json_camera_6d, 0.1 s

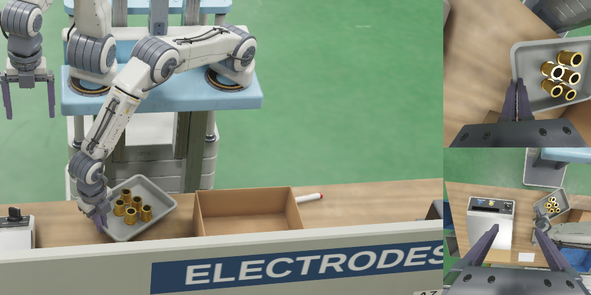R -424 -78 1641, -10 74 67, 98 -5 20, 80. L -305 204 1886, 2 65 76, 69 -56 46, 2. Camera 1485, 10 -74 -67
{"right": {"position": [-0.424, -0.078, 1.641], "rotation": [-0.179, -0.672, 0.719, 0.979, -0.048, 0.199], "gripper": 0.080}, "left": {"position": [-0.305, 0.204, 1.886], "rotation": [-0.724, -0.514, 0.461, 0.690, -0.560, 0.459], "gripper": 0.002}}

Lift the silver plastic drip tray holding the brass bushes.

{"right": {"position": [-0.424, -0.078, 1.641], "rotation": [-0.179, -0.672, 0.719, 0.979, -0.048, 0.199], "gripper": 0.080}, "left": {"position": [-0.282, 0.165, 1.835], "rotation": [-0.664, -0.550, 0.507, 0.746, -0.528, 0.405], "gripper": 0.000}}
